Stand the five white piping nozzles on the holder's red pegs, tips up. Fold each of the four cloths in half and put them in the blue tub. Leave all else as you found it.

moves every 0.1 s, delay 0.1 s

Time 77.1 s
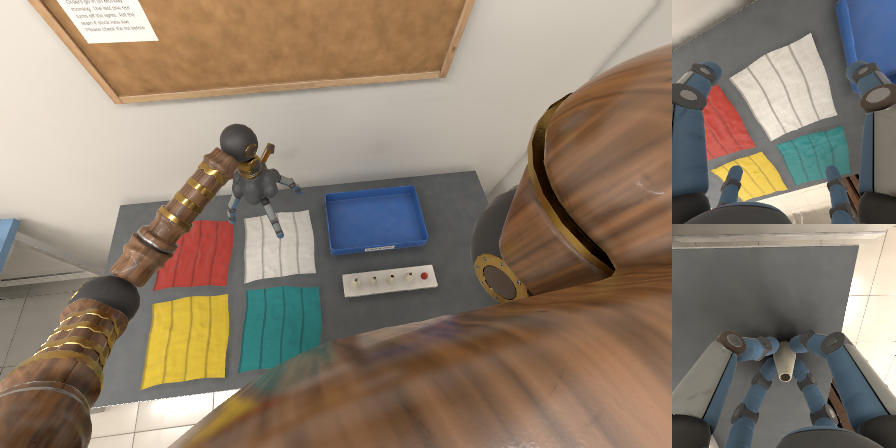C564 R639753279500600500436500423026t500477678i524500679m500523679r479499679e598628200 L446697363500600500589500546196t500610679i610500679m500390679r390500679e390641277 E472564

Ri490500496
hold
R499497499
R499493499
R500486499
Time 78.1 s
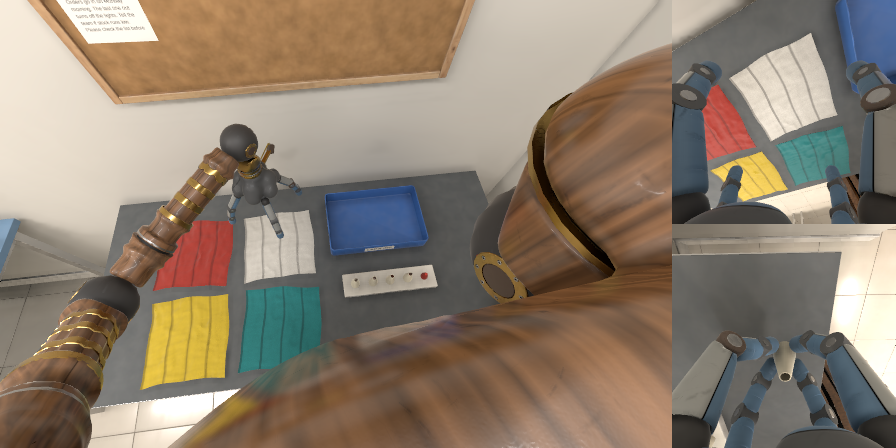C564 R639740279501600500436501423026t500477678i524500679m500523679r478499679e598622195 L446697363500600500589500546196t500610679i610500679m500390679r390500679e390641277 E472564

R473477519
R467489522
R465496524e495515509
R464499525e494518511
R464500525e495518513
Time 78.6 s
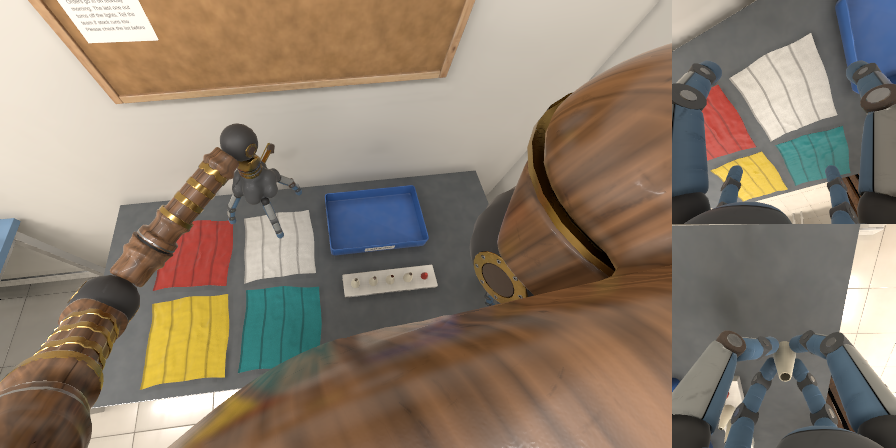C564 R625730289501600500436500423026t500477678i524500679m500523679r478499679e597624195 L446697363500600500589500546196t500610679i610500679m500390679r390500679e390641277 E472564

R464500524e496519514
R464499524i489500495m500490496r511502495e496519515
R464499524e496519516
R464500524500500501500e496520518
R464500525e495521520
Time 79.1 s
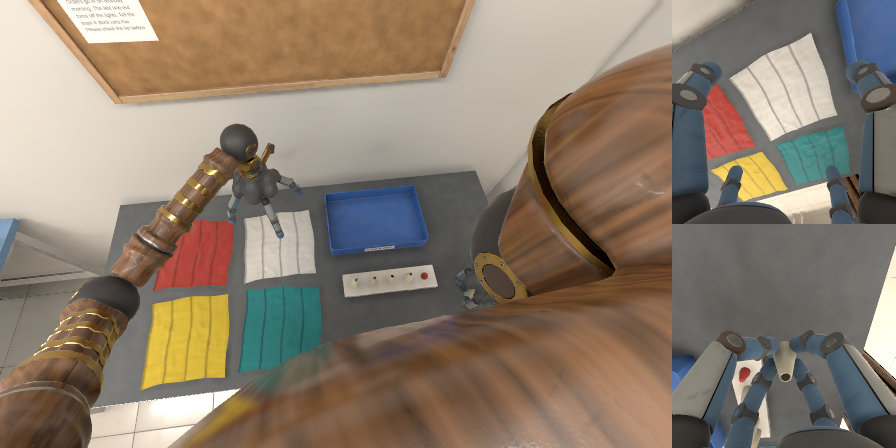C564 R606730303501600500436500423026t500477678i524500679m500523679r479500679e595634203 L447697363500600500589500546196t500610679i610500679m500390679r390500679e390641277 E472564

R465499525
R465499524
R467501522
R470504520
R477508515e491516517
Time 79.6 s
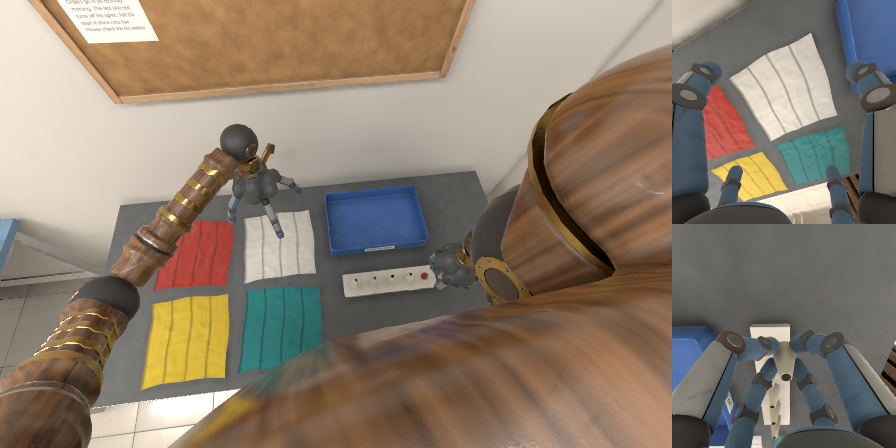C564 R587730317500600500436500423026t500477678i524500679m500523679r479500679e593644214 L447697363500600500589500546196t500610679i610500679m500390679r390500679e390641277 E472564

R485513509
R492515503
R497512500
R500506499
hold
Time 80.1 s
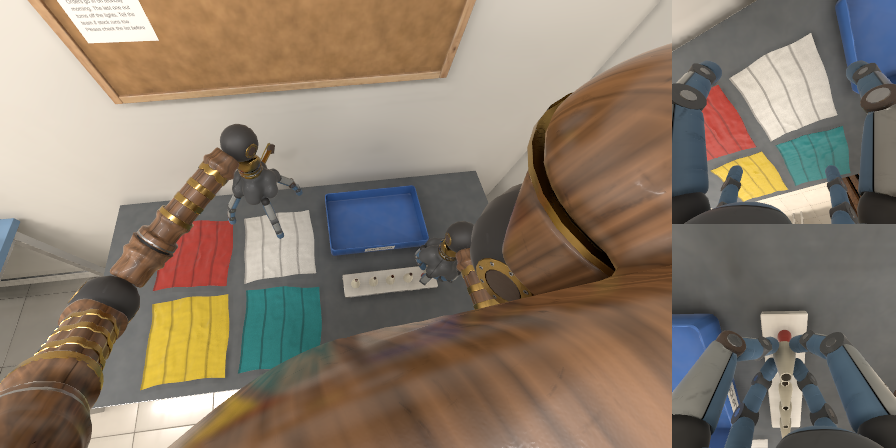C564 R580737322500600500436500423026t500477678i524500679m500523679r479500679e590649220 L447697363500600500589500546196t500610679i610500679m500390679r390500679e391641277 E472564

hold
hold
R499500499
R500501499
R500502498
R500504498
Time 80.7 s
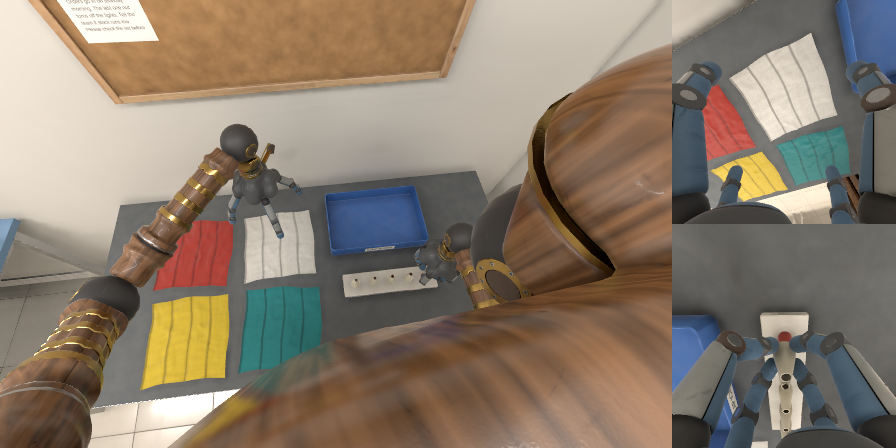C564 R580738322500600500436500423026t500477678i524500679m500523679r479500679e590649220 L447697363500600500589500546196t500610679i610500679m500390679r390500679e391641277 E472564

R500505498
R499505499
R499505499
R499505499
R500505498t500505499i489501495m499489495
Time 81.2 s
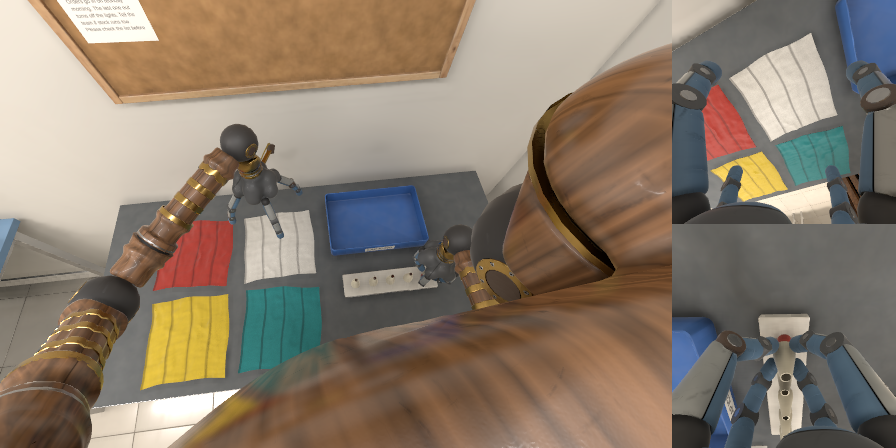C564 R580741322500600500436500423026t500477678i524500679m500523679r479500679e590650220 L447697363500600500589500546196t500610679i610500679m500390679r390500679e391641277 E472564

R500505498
R499505499
R499504499
R500504499
R500505499501501499500
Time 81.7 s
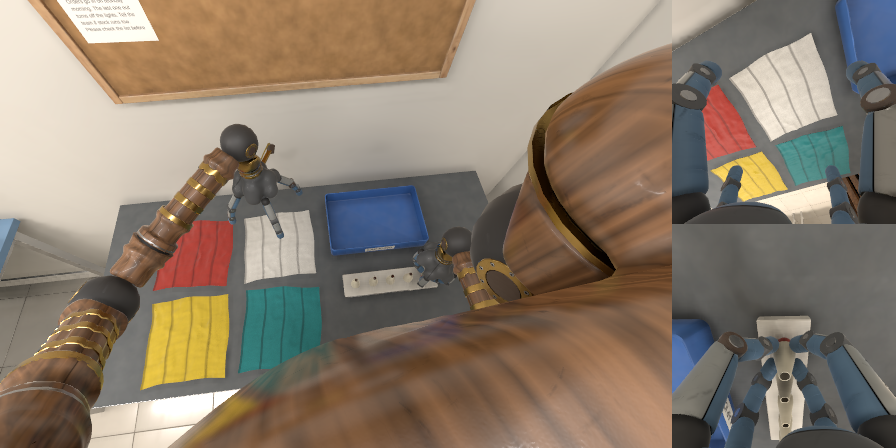C564 R580744322500600500436500423026t500477680i524500679m500523679r478500679e590650221 L447697363500600500589500546196t500610679i610500679m500390679r390500679e391641277 E472564

R499505499
R500505499500500500500
R500504499
R500504499
R499503499
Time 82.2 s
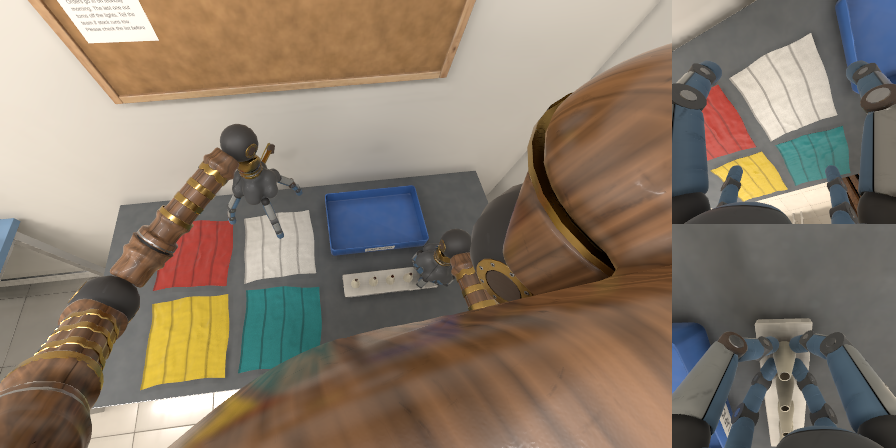C564 R580747322500600500436500423026t500477680i524500679m500523679r478500679e589651221 L447697363500600500589500546196t500610679i610500679m500390679r390500679e391641277 E472564

R500502499
R500501499
hold
hold
Rt500505497i490501495m499490495r510501495
Rt500502499i496500498m500496498r504501498
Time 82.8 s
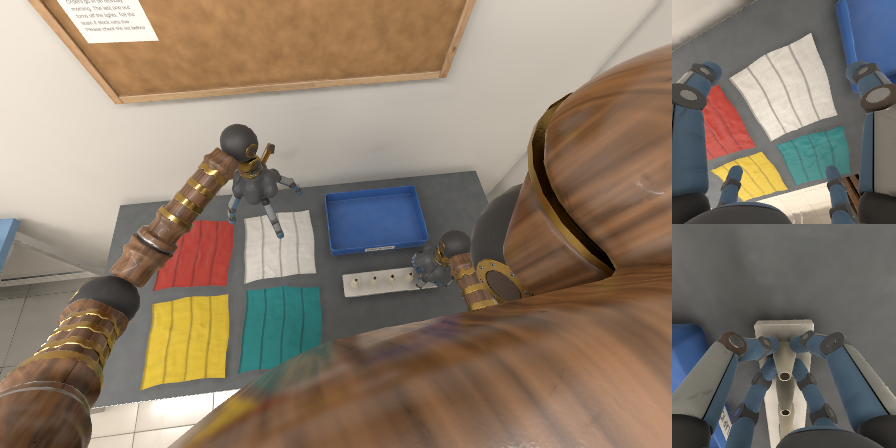C564 R580748322500600500436500423026t500477680i524500679m500523679r478500679e589651222 L447697363500600500589500546196t500610679i610500679m500390679r390500679e391641277 E472564

Rt500499500i501500500m500501500r499500500
Rt500499500
Rt500498500i502500500m500501500r498500500
Rt500498500i502500500m500502500r498500500
Rt500496500i504500500m500504500r496500500
Rt500492499i508500499m500508499r491500499
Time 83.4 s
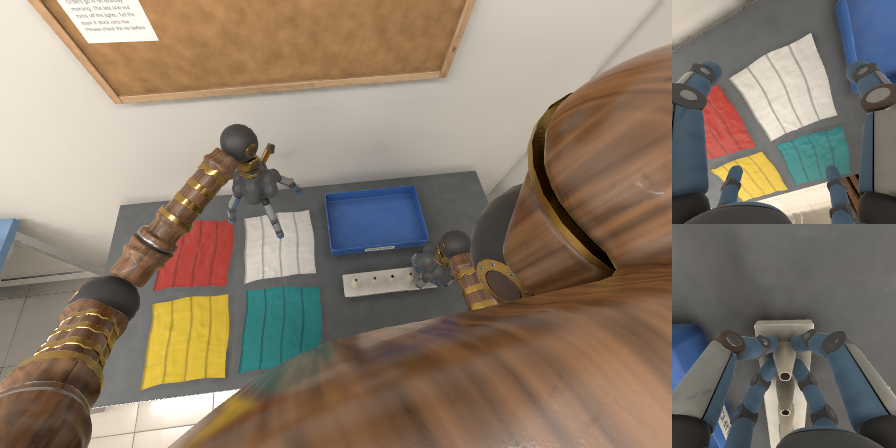C564 R580748322500600500436500423031t500475680i526500680m500525680r476499680e589651222 L447697363500600500589500546196t500610679i610500679m500390679r390500679e391641277 E472564

Rt500489499i511500499m500511499r488500499
Ri508500500
Rt500496500
hold
hold
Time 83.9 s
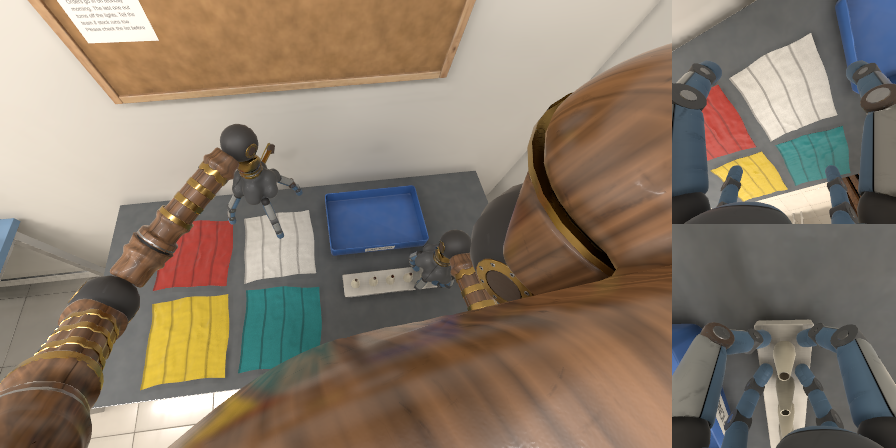C564 R580748322500600500436500423054t500463679i536500679m500537679r464499679e589651222 L447697363500600500589500546196t500610679i610500679m500390679r390500679e391641277 E472564

hold
R500498498 L499500498500501500500t500496500i496500500m500504500r504500500
R500496498 L499500498500503500500t500490500i490500500m500510500r510500500
R499494499 L498500498500505500500t500488500i488500500m500512500r512500500
R499493499 L497501497500508500500t500490500i489500500m500511500r511500500
R500491499e497500499 L497502497500510500500t500494500i489500500m500511500r511500500
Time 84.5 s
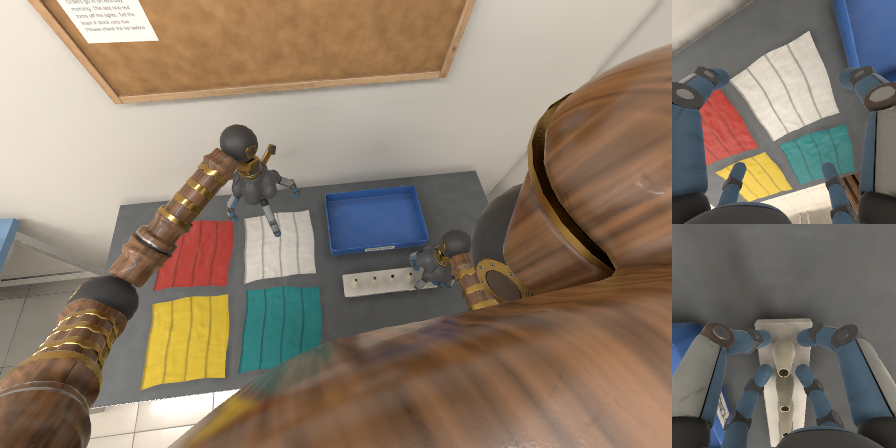C564 R579747322500600500436500423054t500463679i537500679m500537679r463499679e589650221 L446697363500600499591500541177t500598679i598500679m500402679r402500679e390641277 E472564

R500489499e497500498 L497502497500512500500t500495500i489500500m500511500r511500500
R499488499 L496502496500515500500t500495500i489500500m500511500r511500500
R499486499 L495502496500516499500t500493500i489500500m500511500r511500500
R500484499 L495503496501517499500t500492500i489500500m500511500r511500500e489494499
R500483498 L494503496501518500500t500492500i489500500m500511500r511500500
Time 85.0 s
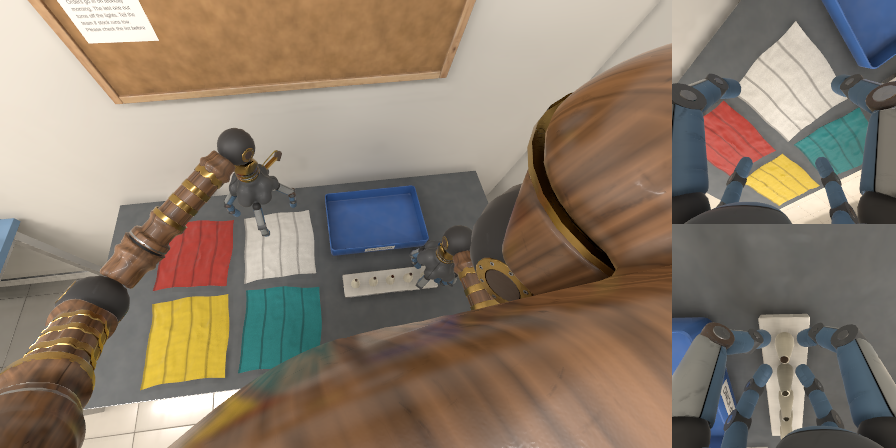C564 R580740322500600500436500423054t500463679i537500679m500537679r463499679e589650220 L444699362500600500599500515151t500589679i582500679m500418679r418500679e387639276 E472564

R500481498 L494503496500518500500t500492500i488500500m500512500r512500500
R499479499 L494503496500517500500t500491500i488500500m500512500r512500500
R499478499 L495503496500517500500t500491500i488500500m500512500r512500500
R497477500 L495503496500518500500t500491500i488500500m500512500r512500500e491491502
R493476501 L495503496500518500500t500491500i488500500m500512500r512500500e490490502
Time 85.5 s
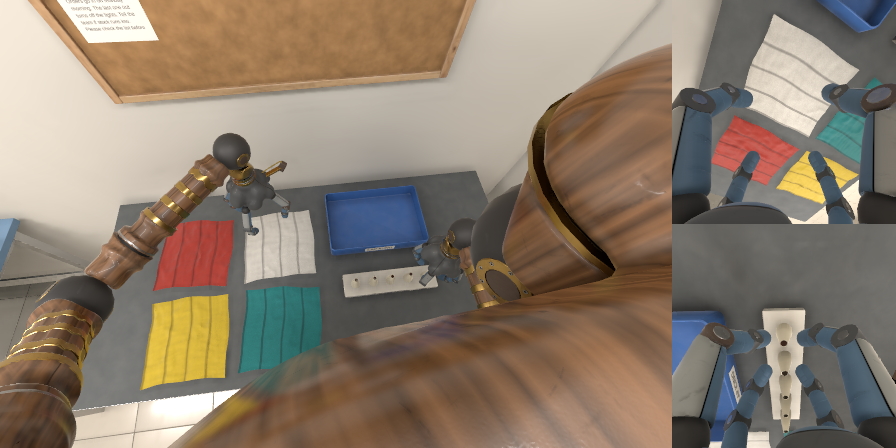C564 R579729322500600500436500423054t500463679i537500679m500537679r463499679e591648219 L442701360500600500598500481120t500575679i564500679m500436679r436500679e382636276 E472564

R489476503 L494503496500517500500t500489500i488500500m500512500r512500500e491492501
R483478505 L495503496500517499500t500488500i488500500m500512500r512500500e493494500
R477482506 L495503496500518500500t500488500i494500500m500506500r506500500e493493501
R472488507 L495503497500518500500t500487500i495500500m500505500r505500500e493492502
R469493509 L495503496500518500500t500495500e493492501
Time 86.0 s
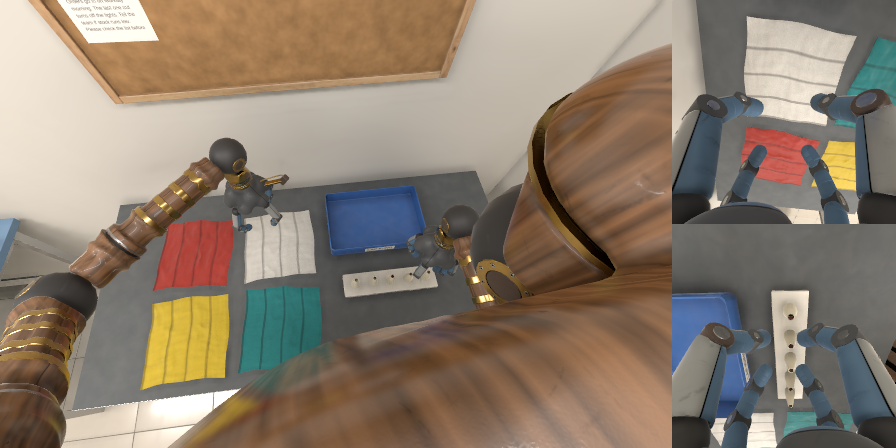C564 R571718325500600500436501423054t500463679i537500679m500537679r463499679e590650221 L439703359500600500586501449087t500557679i549500679m500451679r451500679e377631276 E472564

R466496510 L495503496500517500500t500493498i486500496m500514496r514500496e493492501
R465498511 L495503496500517500500t500497500i499500500m500501500r501500500
R464498511 L495503496500518499500t500495499i495500499m500505499r505500499
R463498510t500497500i503500500m500503500r497501500 L495503496500518499500t500497501i506500502m500494502r494500502
R463498510t500492500i509500500m500508500r492501500 L495503496500518500500
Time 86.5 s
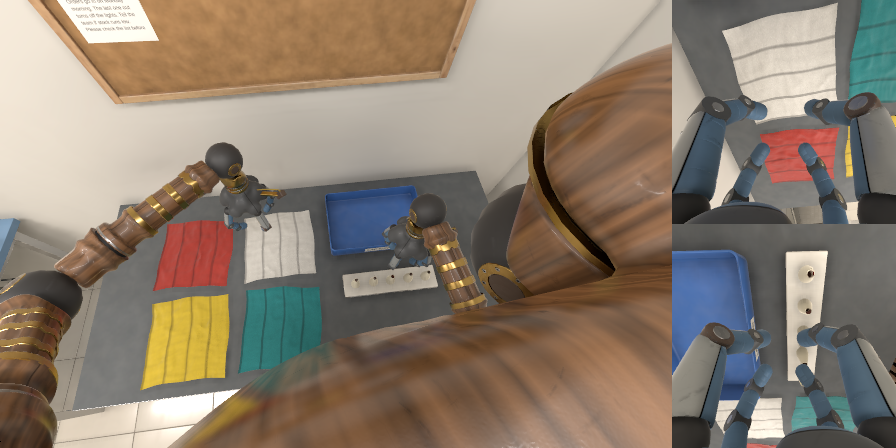C564 R552717331500600500436500423054t500463679i537500679m500537679r463499679e586657231 L436705357500600500564500423071t500548678i542500678m500458678r458500678e373627275 E472564

R463498511t500490500i510500500m500510500r490500500 L495503497500517500500e493490503
R464498511 L495503496500517500500i502500500m500498500r498500500
R463498511r496500500 L495502496500518500500
R463498511 L496503496500518500500
R463498511 L495503497500518500500
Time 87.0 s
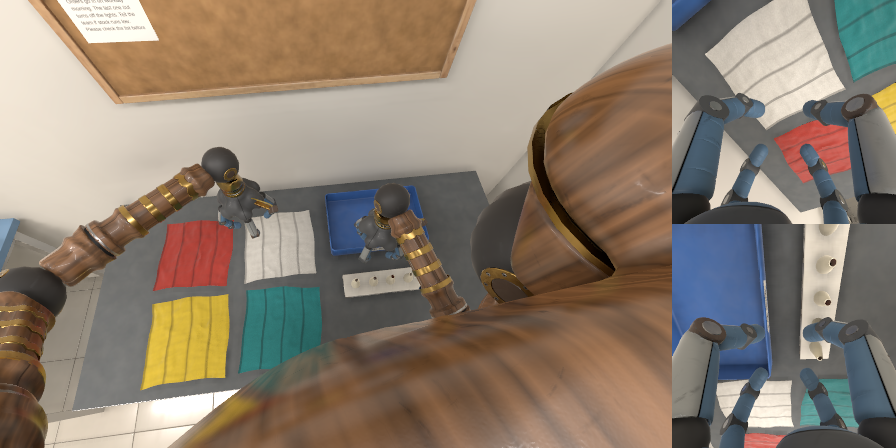C564 R532716338500600500436500423074t500453679i547500679m500547679r453500679e578664244 L434707356500600500534500406074t500547679i547500679m500453679r453500679e369623276 E472564

R464499510 L495503496500518500500
R464498510 L495503496500517500500e494490503
R463498511 L496503496500517500500
R464498511 L496503497500518500500
R464498511 L496503496499518500500
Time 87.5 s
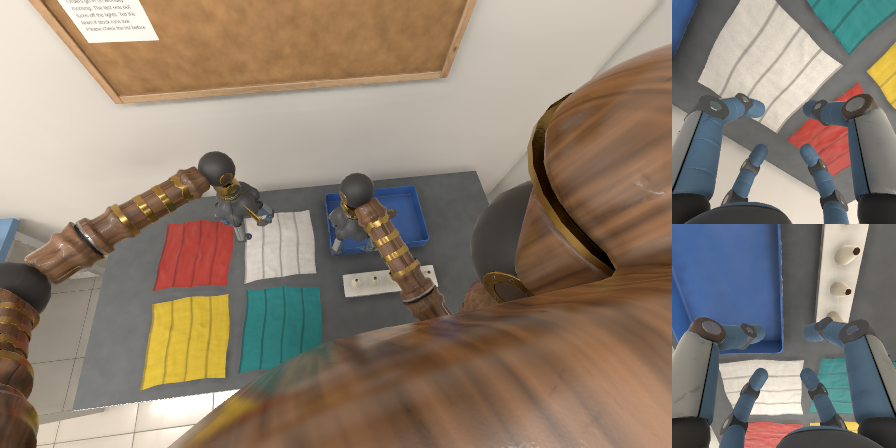C564 R512715344501600500436500423075t500453679i547500679m500547679r453500679e568669258 L431710355500600500501500400074t500547679i547500679m500453679r453500679e366619276 E472564

R464498511 L495503496500517500500
R464498511 L495503497500517500500
R464498510 L495502497500518500500e496490504
R464498510 L496503496500518500500e496490504
R466498510 L496503496500516500500
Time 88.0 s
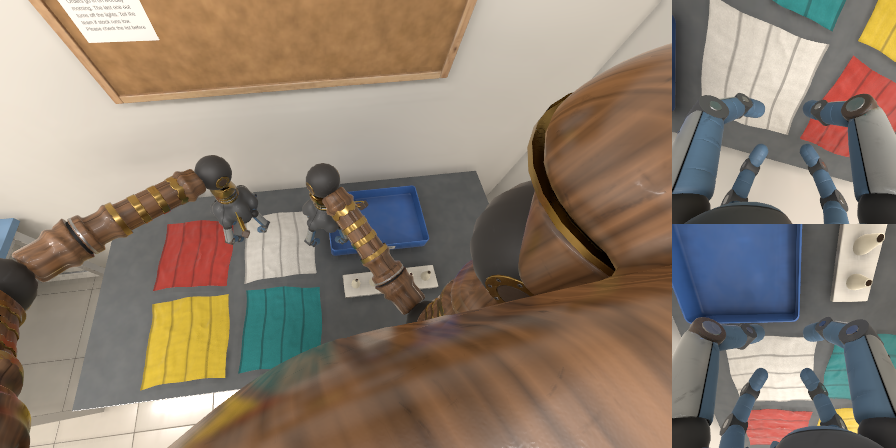C564 R492715350501600500436500423075t500453679i547500679m500547679r453500679e555672270 L429712353500600500467500406074t500547679i547500679m500453679r453500679e364615277 E472564

R470498510 L497502497500515500500
R473498508 L497501497500513500500
R476498507 L498501497500511500500
R480498506 L498502498500510500500
R484498505 L498501498500508500500
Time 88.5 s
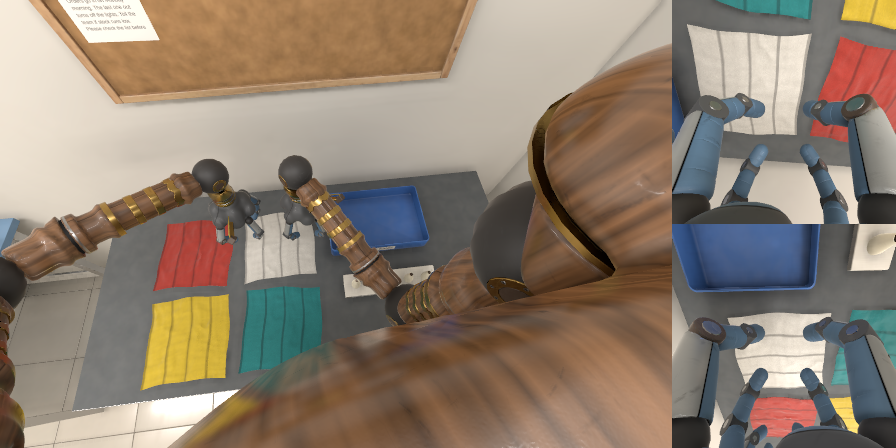C564 R476714356501600500436500423075t500453679i547500679m500547679r453500679e544672280 L427713352500600500444500417074t500547679i547500679m500453679r453500679e362611277 E472564

R488499503 L499501498500506500500
R492499502 L500500498500505500500
R495499501 L500500499500503500500
R498499501 L501499499
R500500500500499500500
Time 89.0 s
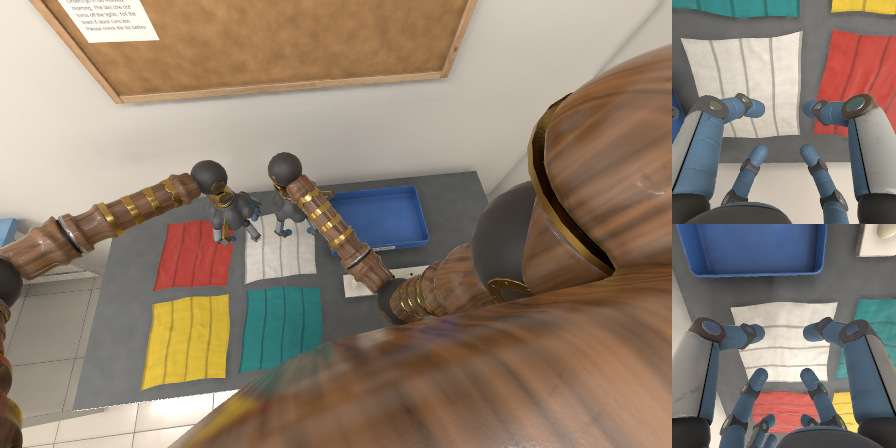C564 R471714357500600500436500423075t500453679i547500679m500547679r453500679e539671283 L426714351500600500436500423074t500547679i547500679m500453679r453500679e361610277 E472564

hold
R501499499
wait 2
L501499499
R502500500
hold
L501499499
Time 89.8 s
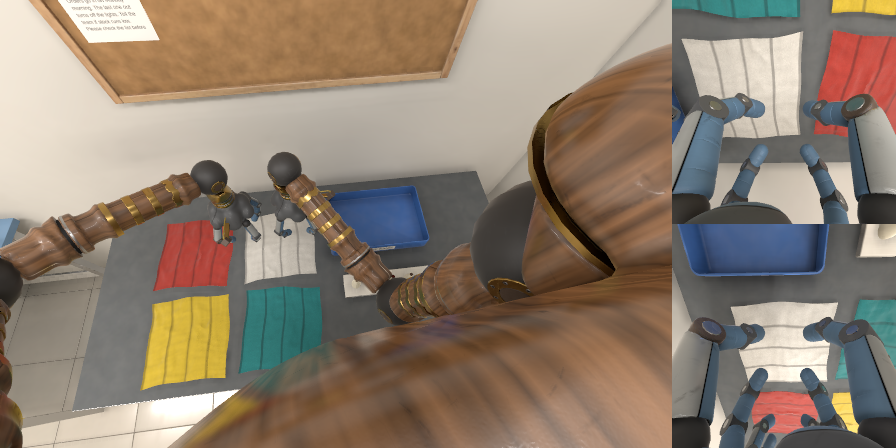C564 R471714358500600500436500423075t500453679i547500679m500547679r453500679e539671283 L426714351500600500437500423074t500547679i547500679m500453679r453500679e361610277 E472564

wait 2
R501501499 L501501499
R501507499e499507501 L501507499e501505504
R501515499e499516501 L501514499e501513504
R501522499e499521501 L501521499500501500500e501521502
R501526500e500521501 L501526500e503524501
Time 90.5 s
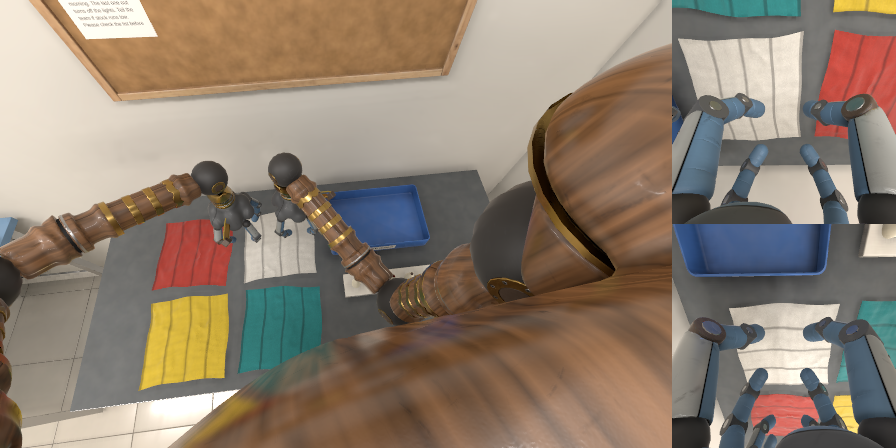C564 R471714358500600500436500423075t500453679i547500679m500547679r453500679e539671283 L426714351500600500437500423074t500547679i547500679m500453679r453500679e361610278 E472564

R501523500e499520501 L501524499e502523501
R501520499e499520501 L501520499e501521501
R500518498e499520501 L501518499e501520501
R501518499e499520501 L501518499e501520501
R501518500e498520501 L501519499e501520501
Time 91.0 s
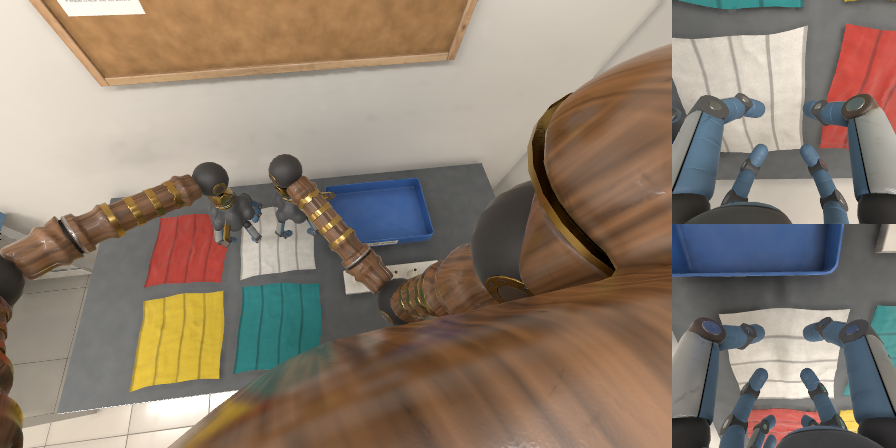C564 R471716358500600500436500423075t500453679i547500679m500547679r453500679e539671283 L426715351500600500436500423074t500547679i547500679m500453679r453500679e362610277 E472564

R501519500e498520502 L500519499e501520501
R501516499e498520502 L500515499e500519501
R501508500e497515502 L501508500e499513502
hold
hold
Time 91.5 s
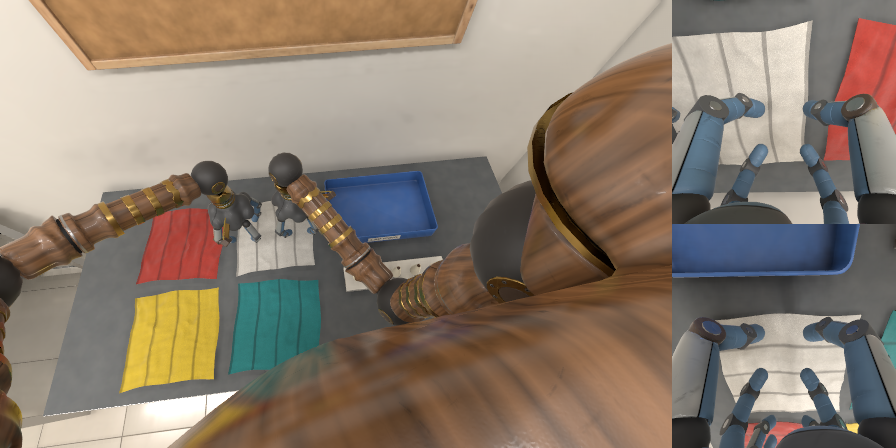C564 R471714358500600500436500423075t500453679i547500679m500547679r453500679e539671283 L426714351500600500436500423074t500547679i547500679m500453679r453500679e361610277 E472564

R501500499 L501499499
hold
hold
R501501499 L500501499
R501503499 L501503499
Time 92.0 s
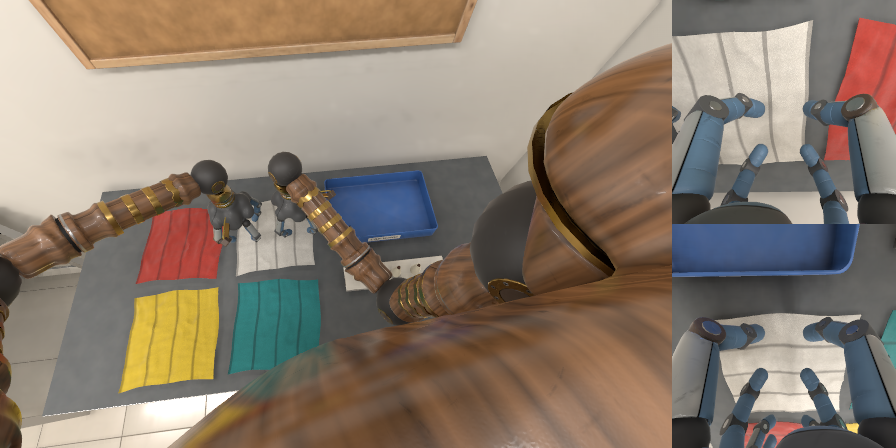C564 R471714358500600500436500423075t500453679i547500679m500547679r453500679e539671283 L426714351500600500436500423074t500547679i547500679m500453679r453500679e361609277 E472564

R501507499 L501507499
R501511500 L502511499
R501514500 L502514499
R500516500 L502516499
R501516499 L501516499
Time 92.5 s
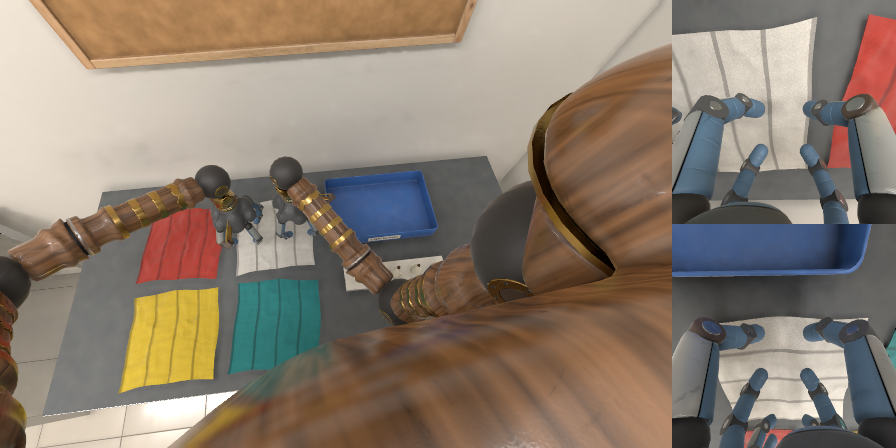C564 R471720358501600500436500423075t500453679i547500679m500547679r453500679e539671283 L427719351500600499436500423074t500547679i547500679m500453679r453500679e363612277 E472564

R501514499501500501500 L501514499
R501512499 L502512499501499500500
R501509500 L501510499
R500507500 L501507499
R500505500 L501504499e502499504
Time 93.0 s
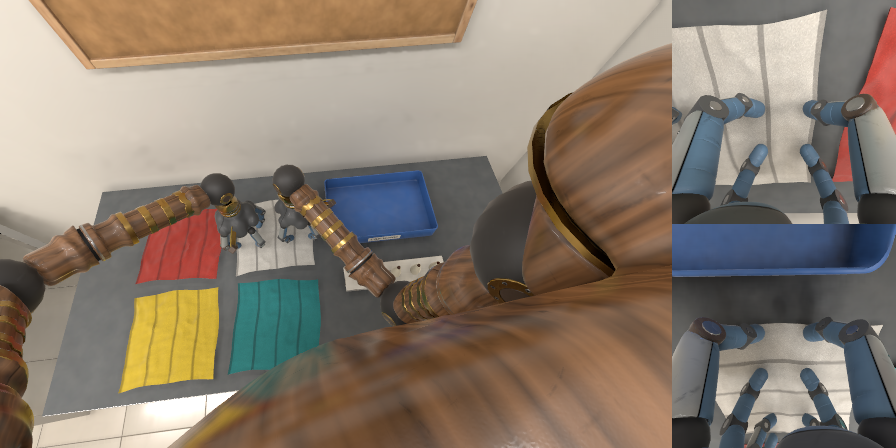C564 R471727358500600500436500423075t500453679i547500679m500547679r453500679e541671282 L427727351500600500437500423074t500547679i547500679m500453679r453500679e365616277 E472564

L501502499e502498504
R501500499 Le502500502
hold
hold
hold
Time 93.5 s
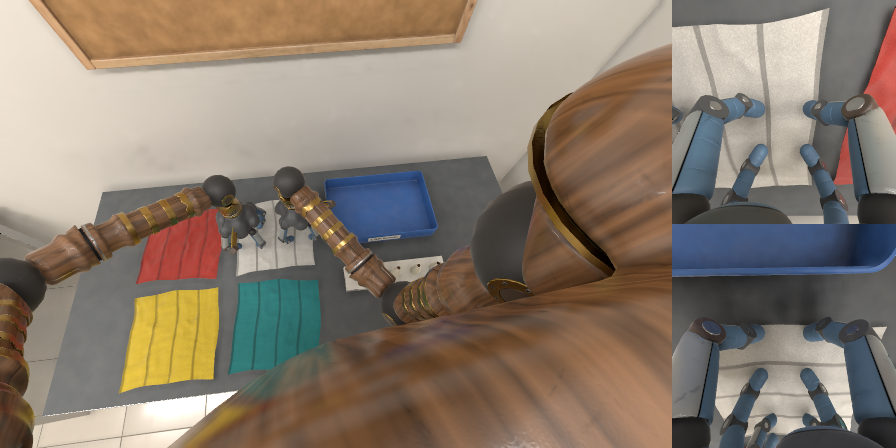C564 R471728358500600501436500423075t500453679i547500679m500547679r453500679e541671281 L427728351500600500437500423074t500547679i547500679m500453679r453500679e365616277 E472564

L500500499
R501501500 L501501499
R501502500 L501501499
R501503499 L501501499
R500502499
R500502499 L501501500
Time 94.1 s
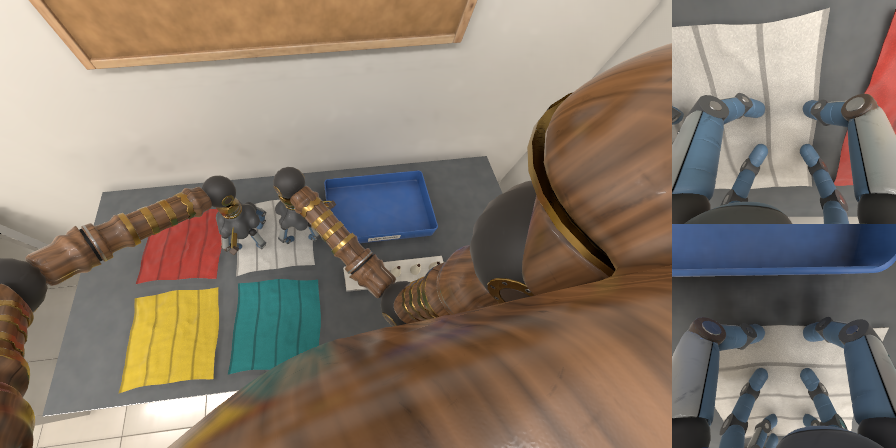C564 R471729358500600500436500423075t500453679i547500679m500547679r453500679e541671281 L427728351500600500437500423074t500547679i547500679m500453679r453500679e366617277 E472564

L500502500
L500502499
R501503500 L500503499
Lt500501500
R501502499
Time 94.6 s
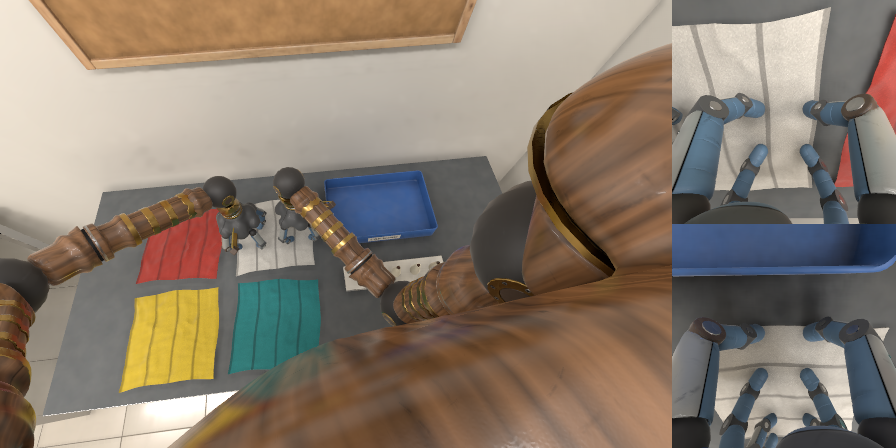C564 R471729358500600500436500423075t500453679i547500679m500547678r453500679e541671282 L427729351500600500437500423074t500547679i547500679m500453679r453500679e366617278 E472564

Ri501501500r499500500 L501502500
Lr499500500
Rm500501501 L500502499
Lm500499500
Rr499500501 Lr499500501
Lt500501500i501500500
Ri501501501
hold
Rm500501501 Lr498500501
R500503499m500500501r500501500 Lr499500501
Rt500505500i495500500m500495500r505500500 Lt500496500i496500500m500504500r504500500
R501502499r505500500
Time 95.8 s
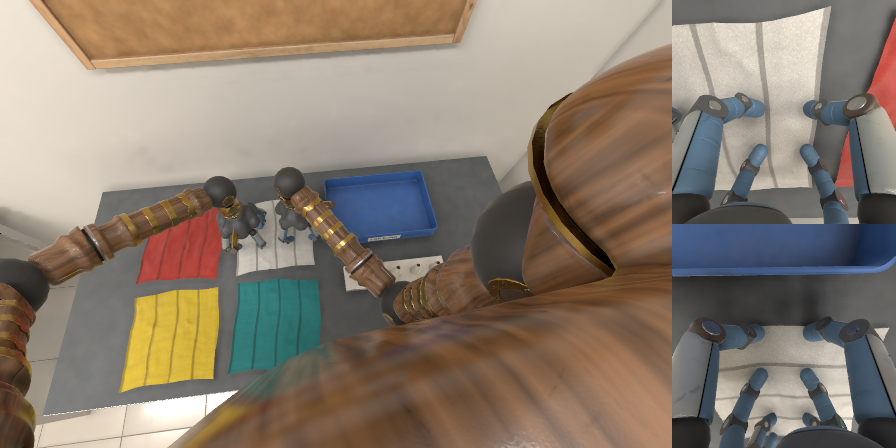C564 R471729358500600500436500423074t500453679i547500679m500547679r453500679e541671282 L427729351500600500437500423075t500547678i547500679m500453679r453500679e366617278 E472564

Rt500505500m500495500r505500500 Li495500500m500504500r505500500
Rt500505500i495501500m500494500r506500500 Lt500495500i495500500m500504500
R502503500t500505500i495500500m499499500r506501500 Li494500500m500504500r501501500
Rt500505500i495500500r506500500 Lt500496500m500504500
Rt500505500i495500500r506500500 Lt500495500i499500499m500504500
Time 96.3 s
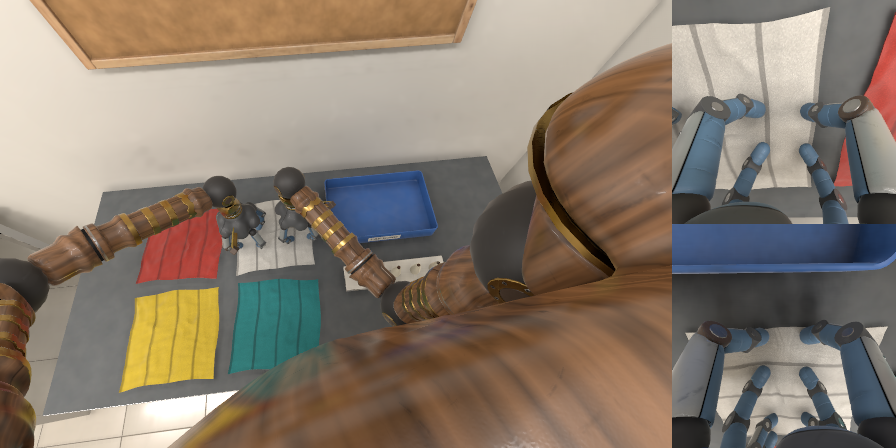C564 R470729358499600500437499423064t500461679i541500679m501545679r460500679e541671282 L427729352500600500437500423064t500542679i546500680m500458679r455500679e366617278 E472564

R502502500t500505500i495500500r507500499 Lt500495500i499500499m500504500
Rt500505500i494500500r502499499 Lt500495500m500504500r501500500
R502503499t500505500i494500500 Lt500499500m500504500
Rt500505500i493500499 Lm500504500
Rt500505500i498500499 L501502500t500501500m500504500
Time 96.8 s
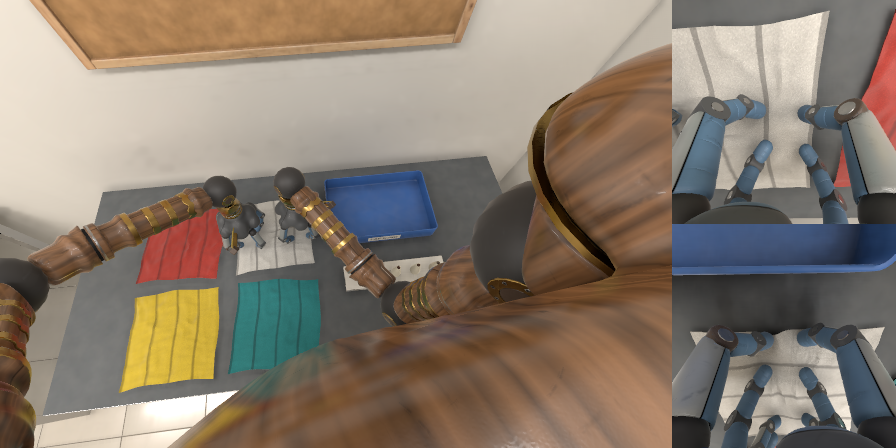C564 R471729358500600500436500423057t500468679i536500680m499545679r461501680e541671282 L426729351500600500437500423054t500538679i545500679m500464679r454499679e366617278 E472564

Rt500505500 L501501500m500504500
Rt500505500 Lm500505500
R502502500t500505500 Lm500505500
Rt500505500 L501502499m500505500
Rt500506500 Lm500505500
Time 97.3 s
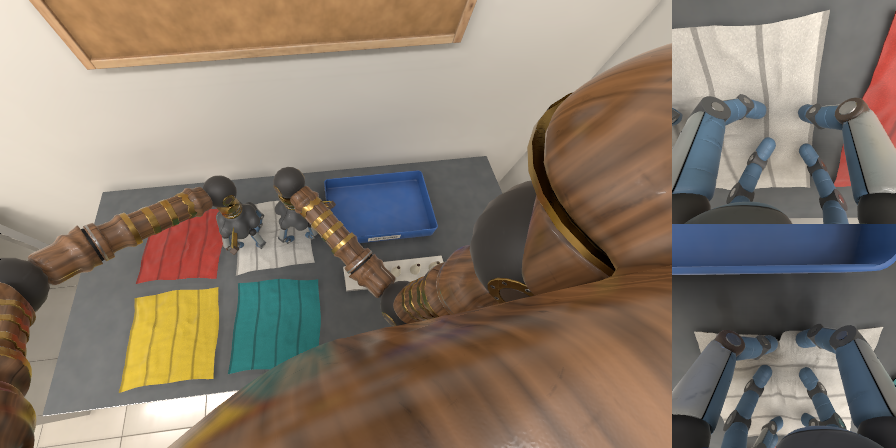C564 R471729358499600500436500423050t500476679i535500679m500545679r462500679e541671282 L427729351500600500437500423049t500539679i545500679m500471679r454500679e366617278 E472564

Rt500506500 L501501499m500505500
R501503499t500506499 Lm500505500
Rt500507499 Lm500505500
Rt500507499 L501502499m500505500
Rt500506500m500499500 Lm500505500
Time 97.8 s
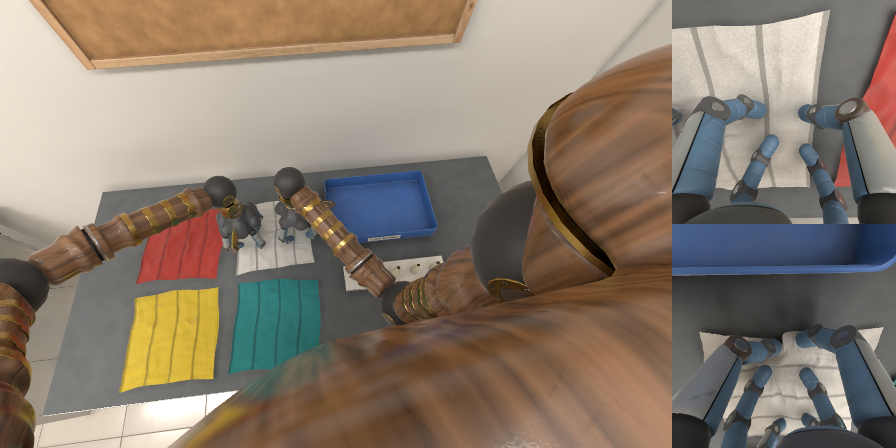C564 R471729358499600500436500423043t500483679i534500679m500546679r462500679e541671282 L427729351500600500437500423042t500539679i545500679m500477679r454500679e366617278 E472564

Rt500506500 Lm500506500
Rt500506499 Lm500506500
Rt500507499m500499500 Lt500493498i492500498m500508496r508500498
Rt500507499 L500502498t500485494i481500493m500518488r519500493
R501502499t500507500 Lt500479491i472500488m500527482r529500488
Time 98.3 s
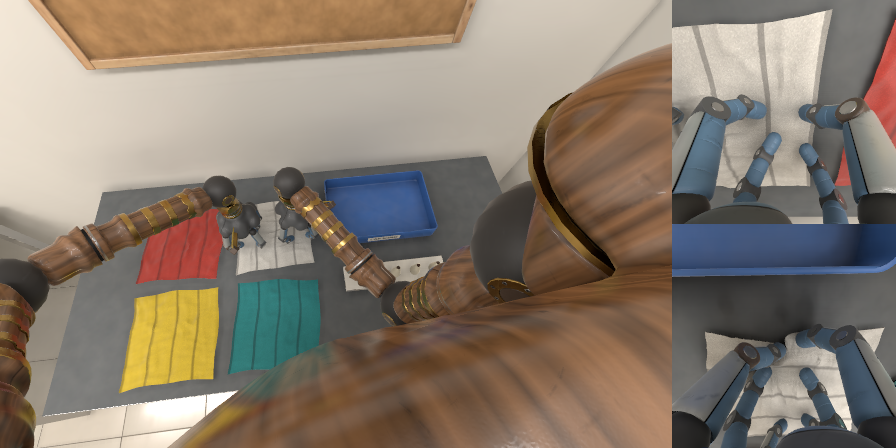C564 R470729358500600501436500423035t500491679i534500679m500546679r462500679e541671282 L427729352500600501437501423037t500539679i543500679m500482680r456500679e366617277 E472564

Ri498500499m500497499r502500499 Lt500482492i476500489m500522485r525500489
Rt500511493i486500495m500485495r515500495 Li485500494m500513493r515500494
R501499499500500500500t500517487i475500489m500475490r525500489 Lt500512508i516500510m500481514r484500510
R501498500t500518485i472500486m500472488r528500486 Lt500509507i514500511m500484514r486500511
Rt500512493i481500490r519500491 Lt500506505i510500508m500487511r490500508
